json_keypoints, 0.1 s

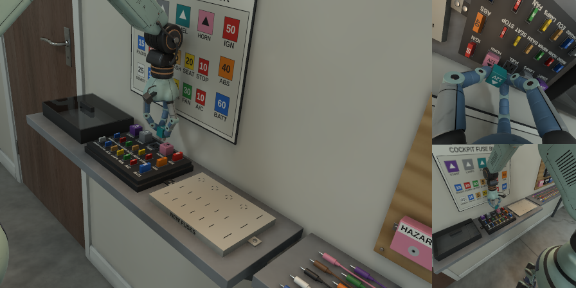R 515 -108 96, 0 -1 -100, 27 96 -1, 16, tips 0 -32 145, 1 5 144, -8 5 141. Base. Camera -297 -698 552, 80 40 -44, 49 -86 11
{"arm": {"points": [514.9, -107.5, 215.8, 509.9, -125.5, 95.9, 519.3, -91.2, 95.7], "thumb": [0.0, -32.4, 145.0], "index": [0.9, 5.0, 143.9], "middle": [-8.5, 5.3, 140.8]}, "base": [0.0, 0.0, 0.000]}

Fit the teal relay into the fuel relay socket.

{"arm": {"points": [520.8, -83.6, 215.3, 514.6, -105.9, 95.3, 526.7, -61.9, 95.2], "thumb": [0.0, 2.3, 127.9], "index": [-31.7, -18.2, 103.8], "middle": [20.1, -11.2, 113.6]}, "base": [0.0, -0.1, 0.000]}
